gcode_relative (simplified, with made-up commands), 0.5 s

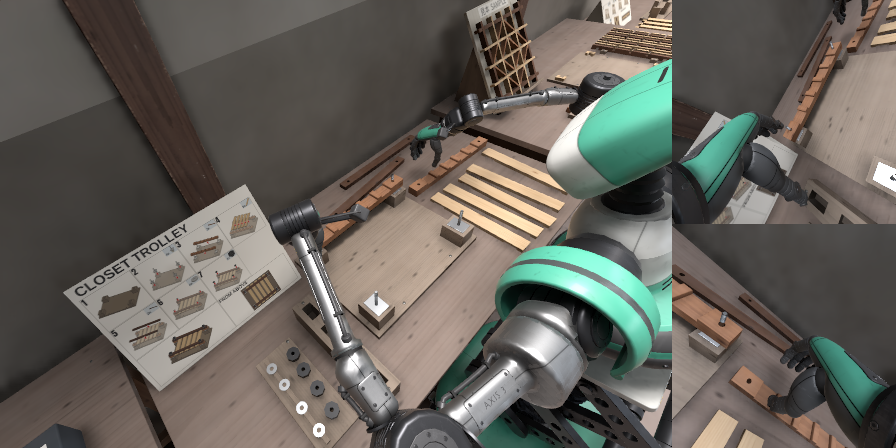R 590 -171 112, 0 0 -100, 100 5 0, 53, tips 15 13 125, 21 81 125, 4 81 125, -13 82 122, -28 84 109. L 509 351 219, 0 1 -100, -82 57 0, 96, tips 15 12 123, 21 -106 124, 4 -106 125, -13 -107 122, -28 -104 102. Base. Camera 127 580 758, 54 -41 -73, -69 -72 -10

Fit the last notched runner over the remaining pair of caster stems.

T1 G91 G1 X-11.0 Y-115.3 Z-42.5 A0.2 B-0.2 C-0.9 S53.5
